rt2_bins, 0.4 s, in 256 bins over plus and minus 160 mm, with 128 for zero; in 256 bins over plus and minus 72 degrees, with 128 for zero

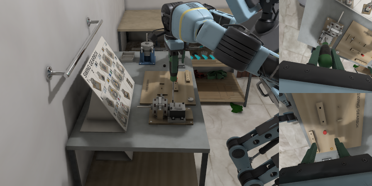R 448 -269 126, 1 0 -100, 100 -6 1, 53. L 498 73 251, -1 0 -100, 14 -99 -1, 31. Base. Camera 596 1053 721, 3 -86 -51, -100 -1 -3

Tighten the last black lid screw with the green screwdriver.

0 128 128 128 128 128 128 133 131 132 121 129 127 210 255 128 128 128
